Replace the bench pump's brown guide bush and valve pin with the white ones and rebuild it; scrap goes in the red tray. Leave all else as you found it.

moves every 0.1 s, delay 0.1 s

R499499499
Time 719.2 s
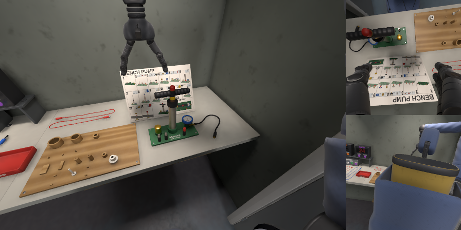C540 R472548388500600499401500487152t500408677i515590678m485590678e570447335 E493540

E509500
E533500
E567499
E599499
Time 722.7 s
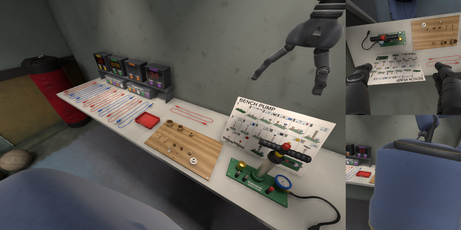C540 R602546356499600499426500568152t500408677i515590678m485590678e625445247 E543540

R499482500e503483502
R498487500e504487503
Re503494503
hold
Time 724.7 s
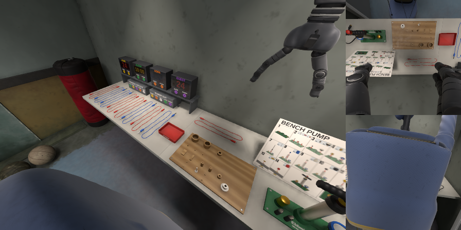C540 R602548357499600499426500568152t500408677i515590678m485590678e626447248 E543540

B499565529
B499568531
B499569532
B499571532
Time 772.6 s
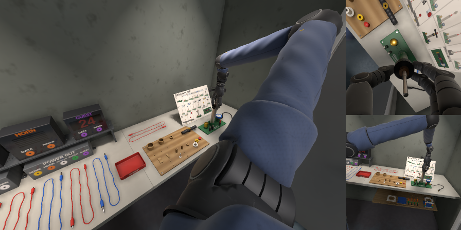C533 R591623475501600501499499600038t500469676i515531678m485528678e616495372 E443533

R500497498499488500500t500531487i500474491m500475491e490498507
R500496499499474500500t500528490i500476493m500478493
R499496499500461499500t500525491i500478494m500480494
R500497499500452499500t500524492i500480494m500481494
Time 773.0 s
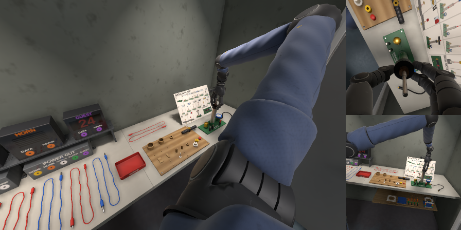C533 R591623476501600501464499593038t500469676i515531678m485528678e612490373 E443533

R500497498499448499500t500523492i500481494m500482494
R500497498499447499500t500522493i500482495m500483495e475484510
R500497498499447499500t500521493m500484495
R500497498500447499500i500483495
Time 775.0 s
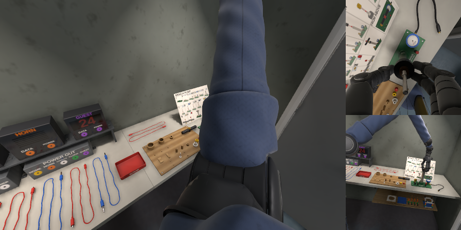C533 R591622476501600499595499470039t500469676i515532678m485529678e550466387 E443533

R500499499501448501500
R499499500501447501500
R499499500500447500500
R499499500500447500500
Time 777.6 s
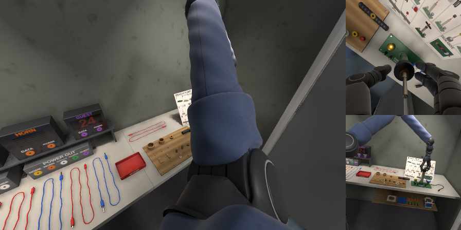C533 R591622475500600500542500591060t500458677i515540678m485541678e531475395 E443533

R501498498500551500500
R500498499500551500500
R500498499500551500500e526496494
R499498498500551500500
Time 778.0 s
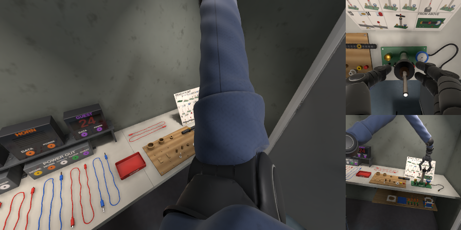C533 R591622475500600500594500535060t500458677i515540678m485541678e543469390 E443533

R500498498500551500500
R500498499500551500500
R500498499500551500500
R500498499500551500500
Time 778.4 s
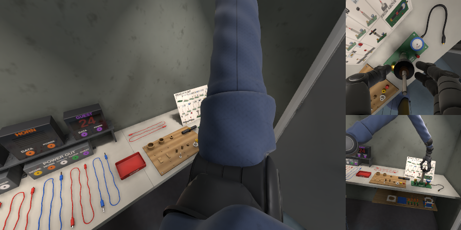C533 R591622475500600500591500459060t500458677i515540678m485541678e556465385 E443533

R500498498500551500500
R500497499500551500500
R501498498500551500500e528509498
R500499498500551500500
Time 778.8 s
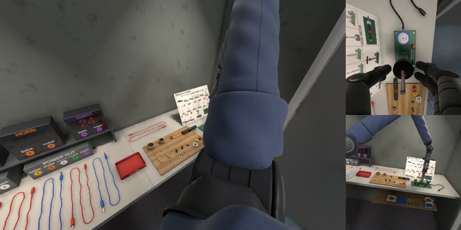C533 R591622475500600500535500406060t500458677i515540678m485541678e569465381 E443533

R500498499500551500500
R500498499500551500500
R500498498500551500500
R500498499500551500500
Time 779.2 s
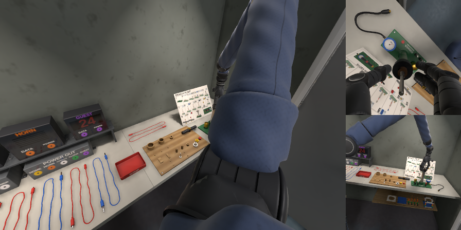C533 R591623475500600500458500409060t500458677i515540678m485541678e583469377 E443533

R500498499500551500500e524518501
R500498498500551500500
R500498498500551500500
R501499499500551500500
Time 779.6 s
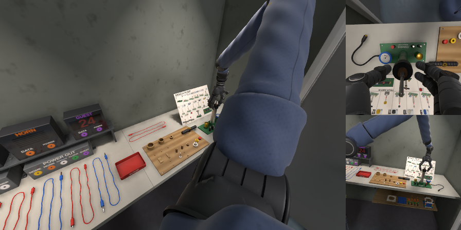C533 R590622475500600500406500466060t500458677i515540678m485541678e595474375 E443533

R500499499500551501500
R500499499500551501500e520523503
R500498498500551500500
R500498498500551500500
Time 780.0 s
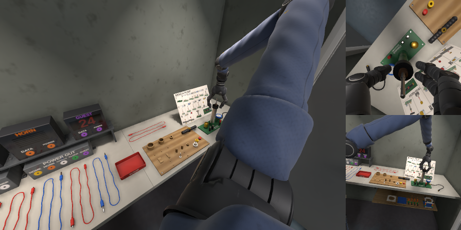C533 R590623475500600500409500542060t500458677i515540678m485541678e605482374 E443533

R500498498500551501500
R500499499500551501500
R501498499500551500500e512524506
R500499498500551500500
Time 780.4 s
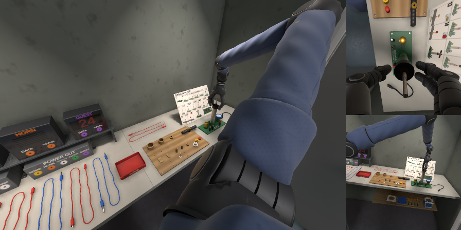C533 R590623475500600501466499594060t500458677i515540678m485541678e614492373 E443533

R499498498500551500500
R499498498500549501500
R500498499500541501500
R501498499500531500500
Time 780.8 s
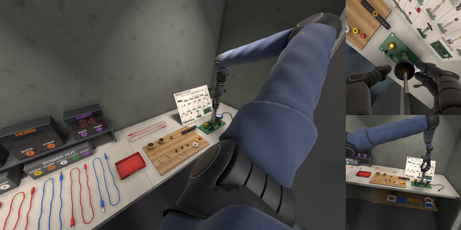C533 R590622475500600500540500592060t500458677i515540678m485541678e620500373 E443533

R500499499500517500500
hold
hold
R500498498
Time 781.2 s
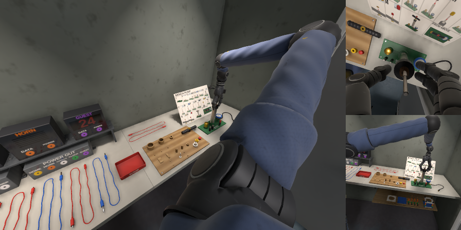C533 R590623475500600500559500581060t500458677i515540678m485541678e620502373 E443533

Rt500504500i500496500m500495500
Rt500505500i500495500
Rt500505500i500495500m500495500
Rt500505500i500495500m500495500
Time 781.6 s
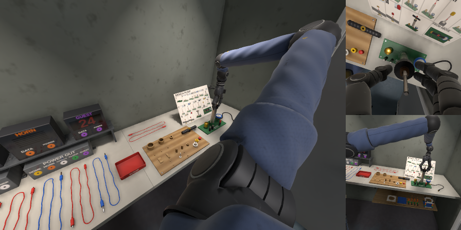C533 R590623475500600500558500581052t500462677i515536678m485537678e620502373 E443533

Rt500505500i500495500m500494500
Rt500505500i500495500
Rt500505500i500499500m500494500
Rt500505500m500494500
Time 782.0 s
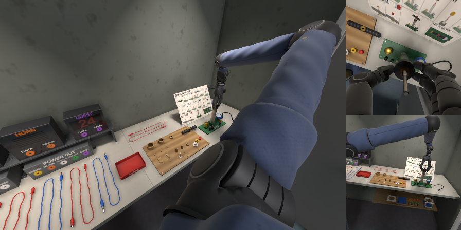C533 R590623475500600500558500581042t500468677i515534679m485531679e620502373 E443533

Rt500503499i500496499m500497499
Rt500510497i500490498m500492498
Rt500514495i500487496m500489496
Ri500488497
R500498498500498500500t500514496i500488497m500489497
R500498498500488500500t500516495i500487497m500488497
R500497498500476500500t500518494i500485496m500486496e490493506
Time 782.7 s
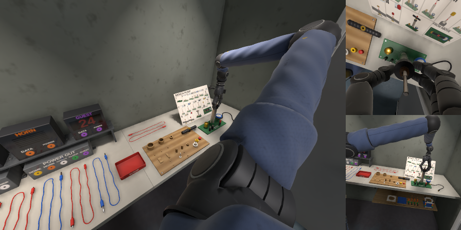C533 R590623475500600500555500583039t500469676i515532678m485530678e620501373 E443533

R501497498500463499500t500520494i500483496m500485496
R501497498500453499500
R501497498500449500500t500519494
R501497498500448500500m500484495
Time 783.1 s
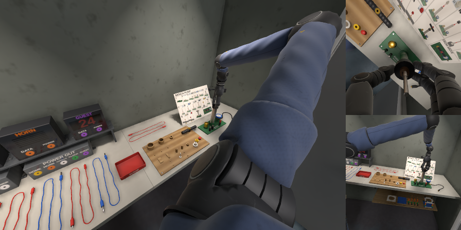C533 R590623475501600500498500600039t500470676i515532678m485530678e615493373 E443533

R501497498500448499500e480483507
R502497498500449499500
R501497498500449500500
R502497498500449500500e476485508
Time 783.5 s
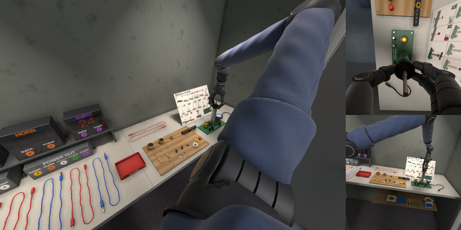C533 R591623475500600500428500569039t500470676i515532678m485530678e607485373 E443533

R502497498500449499500
R501497498500448499500
R501497498500449499500
R502497498500449499500
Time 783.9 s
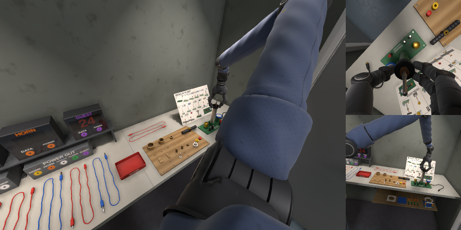C533 R591622476500600500400500497039t500470676i515532678m485530678e597476375 E443533

R502497498500448499500
R502497498500449499500e470491512
R502497498501449499500
R502497498501449499500
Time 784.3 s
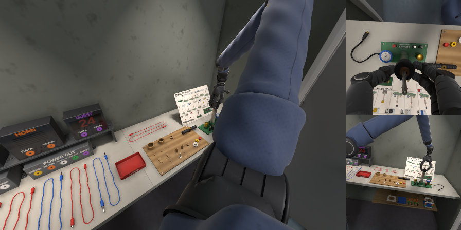C533 R591622476500600500431500427039t500470676i515532678m485530678e584470377 E443533

R503497498501449499500
R503497499501449499500e469498513
R502497499501448499500
R502497499501448499500
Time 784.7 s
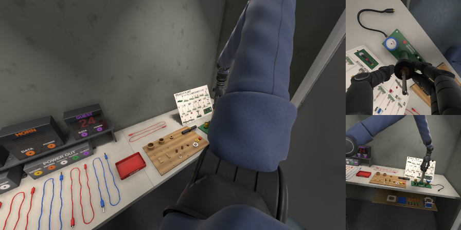C533 R591622476500600500503500400039t500469676i515532678m485530678e570466381 E443533

R503497499501449500500
R503497499501449500500
R503497499501449499500
R502498499501449499500
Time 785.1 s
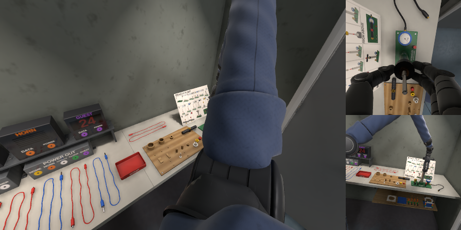C533 R591622476500600500573500432039t500469676i515531678m485530678e557465385 E443533

R502498500501449500500e473512516
R502498499500448500500
R502498499500448500500
R502498499501449500500
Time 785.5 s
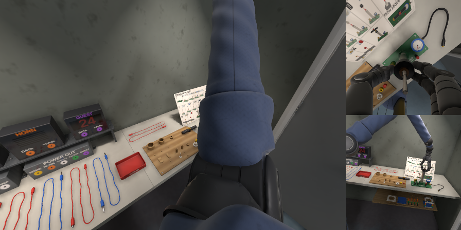C533 R591622476501600500600499504039t500469676i515531678m485529678e544468390 E443533

R502498499501449500500
R502498499500449500500
R502498499500449500500
R502498499500450500500
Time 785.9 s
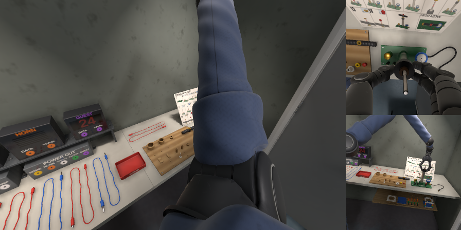C533 R591622475500600500568500573039t500469676i515531678m485529678e533473394 E443533

R501498499500458500500
R501498498500469500500
R501498498501483500500
hold
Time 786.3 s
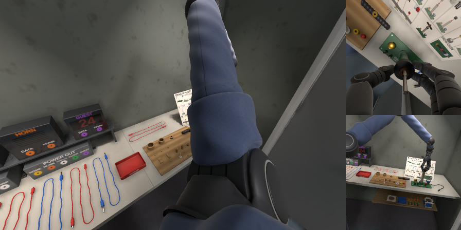C533 R592622475500600500518500598039t500469676i515531678m485529678e526478397 E443533

R500498498500500500500t500517494i500486496m500487497
Rt500514496i500489497m500490498
Rt500510497i500491498m500492498
Rt500503499i500497499m500497499
Rt500499500i500501500m500500499
Rt500498500i500502500m500502500
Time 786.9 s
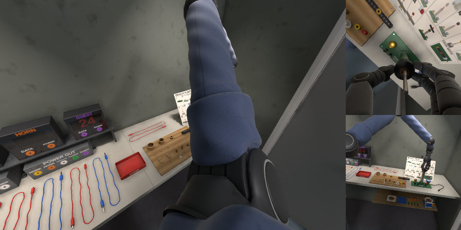C533 R592621475500600500517500599043t500467676i515533678m485531678e526478397 E443533

Rt500497500i500503500m500503500
Rt500496500i500504500m500504500
Rt500491500i500508500m500509500
Ri500506500
Rt500495500
